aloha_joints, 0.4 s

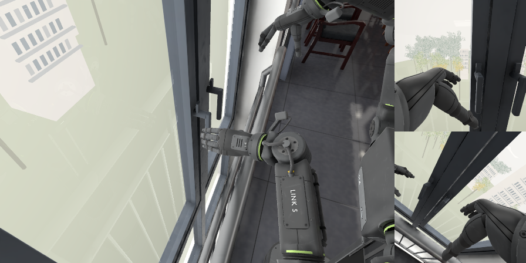R joints 169 21 -134 73 135 -81 33, 467 -145 1617, 0 0 -100, 100 0 0, 81, tips 13 -10 103, 18 89 104, 3 90 105, -11 90 102, -24 88 86. L joints 114 45 -83 116 55 -70 112, 557 76 1470, 48 -56 -68, -87 -39 -29, 81, tips 12 9 104, 18 -87 105, 3 -88 105, -11 -86 103, -23 -85 87. Torso joints 917. Camera 452 501 1957, 26 -63 -74, -93 -36 -2
[1.985, 0.793, -1.450, 2.025, 0.964, -1.217, 1.958, 1.00, 0.012, 0.009, 0.104, 0.018, -0.087, 0.105, 0.003, -0.088, 0.105, -0.011, -0.086, 0.103, -0.023, -0.085, 0.087, 2.943, 0.364, -2.338, 1.278, 2.350, -1.414, 0.580, 1.00, 0.013, -0.010, 0.103, 0.018, 0.089, 0.104, 0.003, 0.090, 0.105, -0.011, 0.090, 0.102, -0.024, 0.088, 0.086, 0.917]

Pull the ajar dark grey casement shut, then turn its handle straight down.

[2.158, 0.796, -1.533, 2.068, 1.038, -1.271, 1.963, 1.00, 0.012, 0.010, 0.103, 0.018, -0.089, 0.104, 0.004, -0.090, 0.105, -0.011, -0.090, 0.102, -0.024, -0.088, 0.086, 2.940, 0.362, -2.339, 1.277, 2.349, -1.411, 0.580, 1.00, 0.013, -0.010, 0.103, 0.018, 0.089, 0.104, 0.003, 0.090, 0.105, -0.011, 0.090, 0.102, -0.024, 0.088, 0.086, 0.917]
